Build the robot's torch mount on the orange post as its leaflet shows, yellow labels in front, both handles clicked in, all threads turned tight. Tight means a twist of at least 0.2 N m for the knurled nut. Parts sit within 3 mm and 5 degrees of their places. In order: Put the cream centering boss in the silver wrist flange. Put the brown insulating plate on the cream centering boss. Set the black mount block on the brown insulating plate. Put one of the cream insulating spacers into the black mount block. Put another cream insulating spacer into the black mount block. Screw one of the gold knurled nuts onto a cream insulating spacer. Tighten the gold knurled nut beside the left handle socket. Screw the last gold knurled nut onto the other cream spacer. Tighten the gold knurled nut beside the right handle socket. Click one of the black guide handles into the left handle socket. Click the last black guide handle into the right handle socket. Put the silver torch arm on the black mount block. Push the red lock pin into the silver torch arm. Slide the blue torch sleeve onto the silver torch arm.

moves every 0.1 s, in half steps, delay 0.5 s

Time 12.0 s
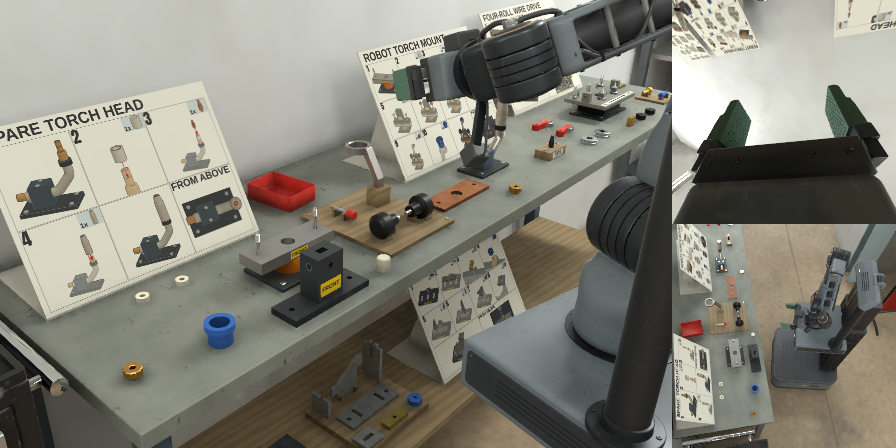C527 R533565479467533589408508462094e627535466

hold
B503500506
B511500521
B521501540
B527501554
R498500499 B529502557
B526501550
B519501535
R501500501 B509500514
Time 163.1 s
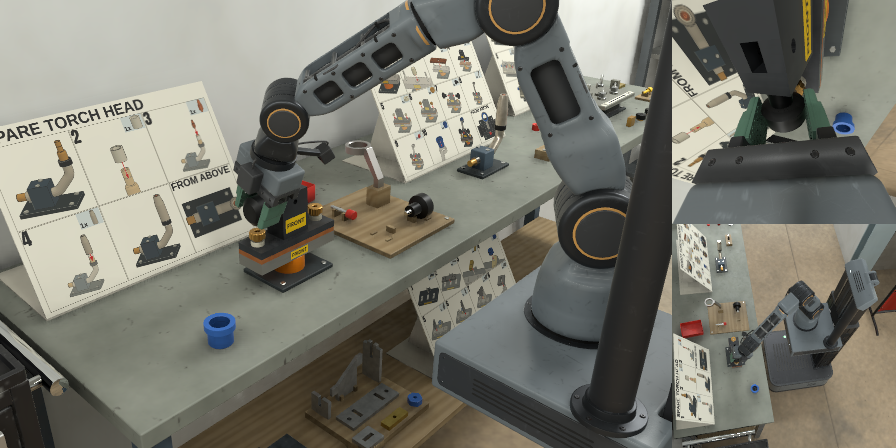C527 R469626501473593524568536436046e556539474

hold
R507480496
R517460492
R540450506499498499500
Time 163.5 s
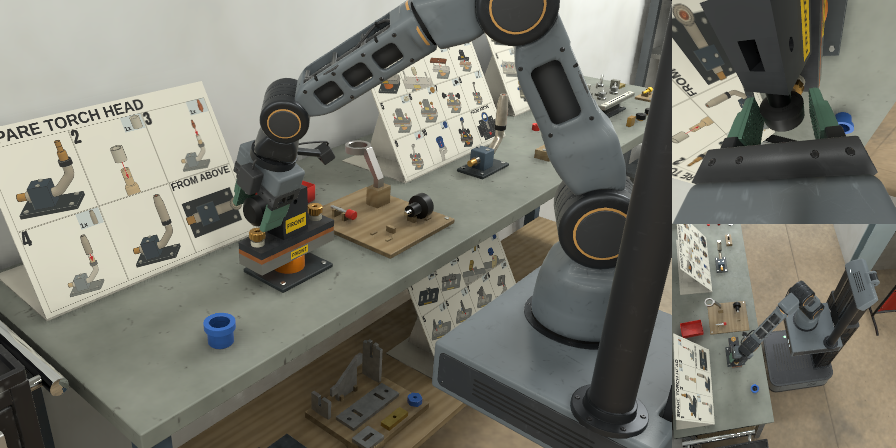C527 R469626501473593524568536437057e556539474

R562456529497498497500
R579464552494500497500
R588472562494500497500
R591480567496500499500
R590484569497500497500
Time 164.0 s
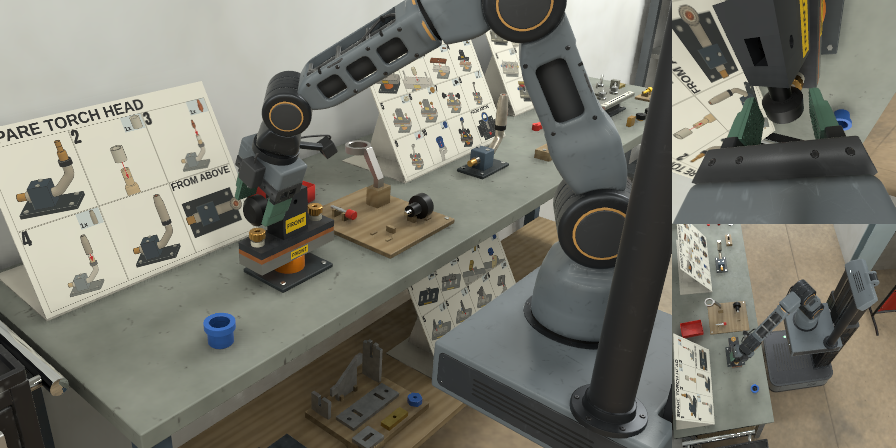C527 R472620500473593524568536437057e562536473

R590490569
R591494570
R594500570
R593506569
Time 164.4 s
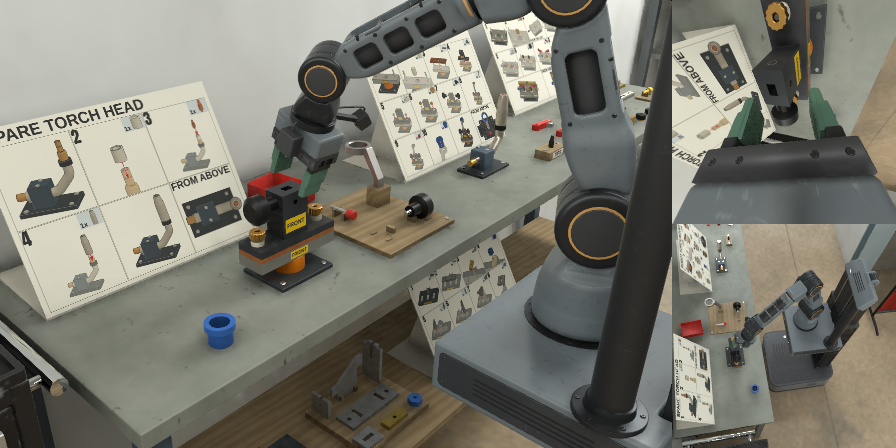C527 R486614509474594521569533436057e572533473

R590516569
R590524569
R587538566501502499500
R583550564504502499500
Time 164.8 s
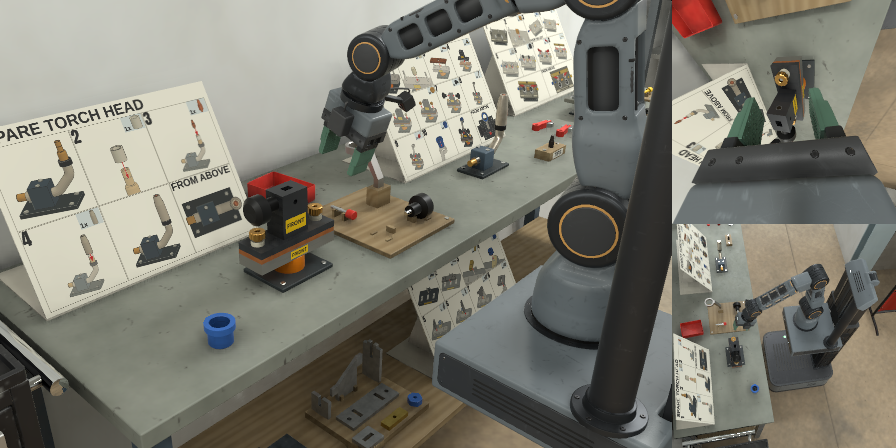C527 R508611526475595519570531436057e585531471

R579560560
R574566559506500500500
R562568552507500501500
R546566544506502500500
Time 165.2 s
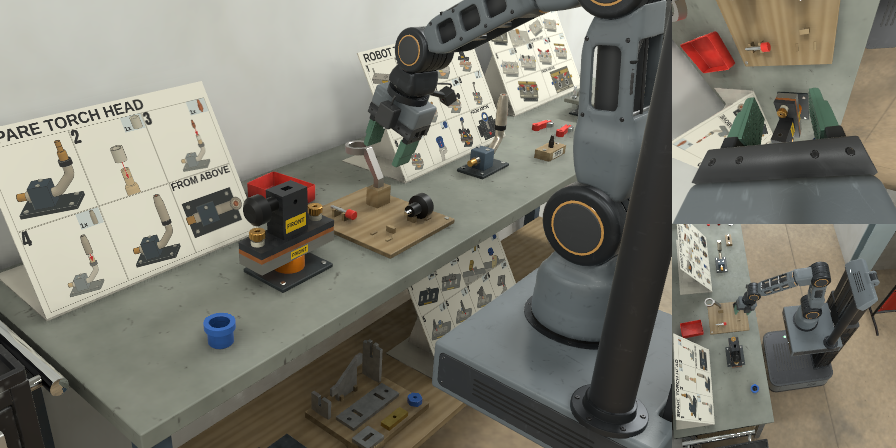C527 R527615540474595519570532436057e587531472

R522556531504502499500
R504542518
R499522507503500500500
R499508501
